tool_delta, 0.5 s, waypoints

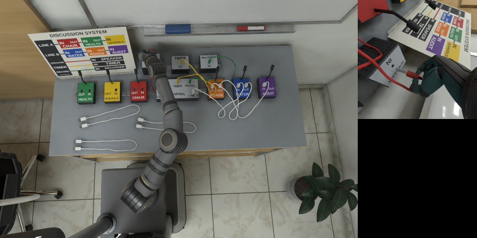R -123 1130 599, 28 65 71, -95 7 30, 2, tips 14 27 90, 16 47 91, 5 38 53. Base. Camera 1280, 2 97 23, 100 -2 0

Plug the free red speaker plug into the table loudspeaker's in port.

R503503504500500500498t502508497i501492496m500500500 B500500500
